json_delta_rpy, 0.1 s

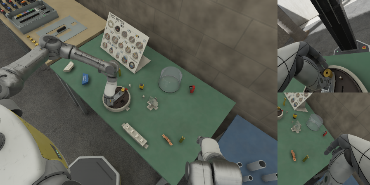R 525 -439 312, 0 0 -100, 87 50 0, 54, tips 11 2 134, 16 99 135, 7 47 80, -11 43 71. L 509 147 70, -5 -2 -100, 82 57 -5, 23, tips 15 -31 134, 25 -71 135, 7 -70 135, -11 -71 131. Base. Camera 230 -372 1044, 39 36 -84, 68 -73 1

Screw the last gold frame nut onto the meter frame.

{"right": {"grip": 0.53}, "left": {"position": {"x": 0.4, "y": 0.7, "z": -0.1}, "rotation": {"roll": 0.1, "pitch": 0.1, "yaw": 7.5}, "grip": 0.24, "index": {"index_x": 0.1, "index_y": 0.1, "index_z": 1.0}}}
